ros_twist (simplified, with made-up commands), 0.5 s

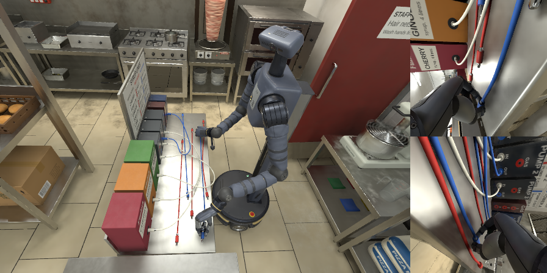R 410 -117 13, 3 -73 -68, 100 4 0, 3, tips 15 34 124, 16 60 125, 6 44 70, -10 40 61, -21 40 55. L 341 587 13, -5 73 -68, -100 -7 0, 2, tips 14 -34 124, 17 -58 125, 7 -44 67, -10 -40 60, -21 -40 54. Base. Camera 366 924 1002, 1 -72 -70, -100 -7 6

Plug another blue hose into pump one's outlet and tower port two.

right_twist: {linear: {x: -0.003, y: 0.000, z: 0.028}, angular: {x: 0.00, y: 0.00, z: 0.00}}
right_gripper: {position: 0.000}
right_thumb: {thumb_x: 0.002, thumb_y: 0.004, thumb_z: -0.002}
right_index: {index_x: 0.001, index_y: -0.006, index_z: -0.002}
right_middle: {middle_x: 0.000, middle_y: 0.001, middle_z: -0.009}
right_ring: {ring_x: 0.000, ring_y: 0.002, ring_z: -0.006}
right_little: {little_x: -0.001, little_y: 0.003, little_z: -0.005}
left_twist: {linear: {x: 0.000, y: -0.001, z: 0.029}, angular: {x: 0.00, y: 0.00, z: 0.00}}
left_gripper: {position: 0.000}
left_thumb: {thumb_x: -0.001, thumb_y: 0.014, thumb_z: 0.008}
left_index: {index_x: -0.004, index_y: -0.016, index_z: 0.011}
left_middle: {middle_x: 0.000, middle_y: -0.002, middle_z: -0.007}
left_ring: {ring_x: 0.000, ring_y: -0.002, ring_z: -0.005}
left_little: {little_x: -0.001, little_y: -0.003, little_z: -0.005}
cmd_vel: {linear: {x: 0.000, y: 0.000}, angular: {z: 0.000}}
